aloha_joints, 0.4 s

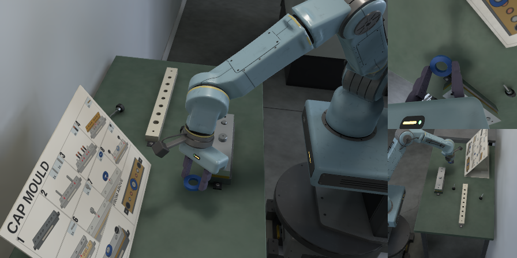R joints -55 40 -25 90 19 49 129, 521 396 74, 15 22 -96, 81 -59 -1, 41. Torso joints 295. Camera 470 983 724, 6 -75 -66, -99 -12 5
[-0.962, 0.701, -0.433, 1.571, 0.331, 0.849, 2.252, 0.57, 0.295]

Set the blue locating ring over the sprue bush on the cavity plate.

[-0.913, 0.504, -0.439, 1.843, 0.319, 0.753, 2.202, 0.44, 0.295]
